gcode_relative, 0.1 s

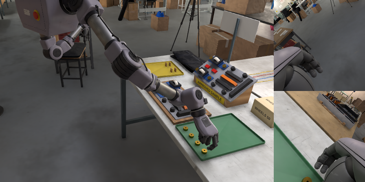R 183 -813 64, 0 0 -100, -25 -97 0, 33, tips 15 23 124, 23 70 125, 5 71 125, -11 40 66, -27 38 60. L 442 302 217, 0 0 -100, -79 -61 0, 60, tips 15 -9 124, 24 -84 125, 5 -84 125, -11 -40 66, -27 -38 60. Base. Camera -609 -1061 773, 67 55 -50, 64 -76 2

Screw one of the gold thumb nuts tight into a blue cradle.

T2 G91 G1 X0.0 Y0.0 Z0.0 A0.0 B0.0 C0.0 S59.7
